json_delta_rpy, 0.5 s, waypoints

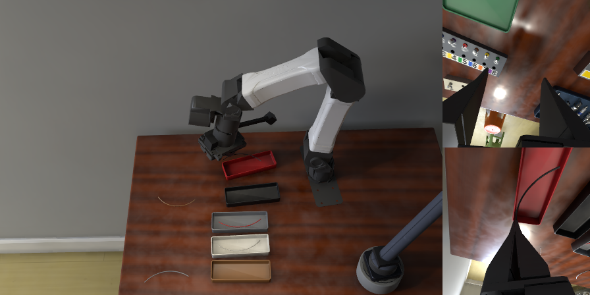R 286 -367 59, 20 -2 -98, -44 89 -11, 0. L 400 291 129, 3 -3 -100, -2 100 -3, 75. Camera 386 496 1235, -5 -60 -80, -99 15 -5

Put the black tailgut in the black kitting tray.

{"right": {"position": {"x": -3.9, "y": 70.2, "z": 4.9}, "rotation": {"roll": 2.4, "pitch": -3.3, "yaw": 1.3}}, "left": {"position": {"x": 0.0, "y": -0.1, "z": 0.0}}}
